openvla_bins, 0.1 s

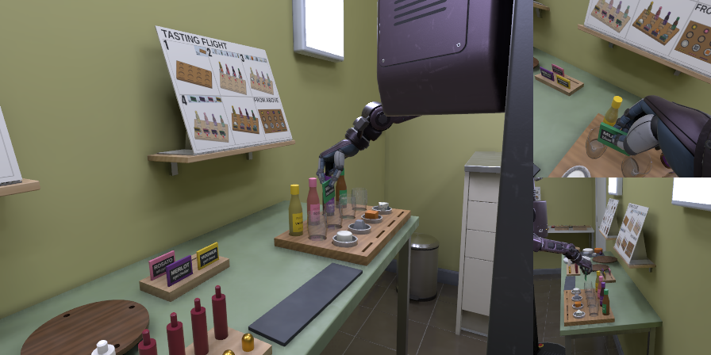R 153 14 845, -17 98 -13, -82 -6 57, 0, tips 12 32 104, 20 45 105, 5 45 105, -8 36 47, -18 35 43. Base. Camera 1178, -4 -98 -18

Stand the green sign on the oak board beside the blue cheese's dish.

145 127 138 129 128 127 0 128 128 128 128 128 128 128 128 128 128 128 128 128 128 128 128 128 128
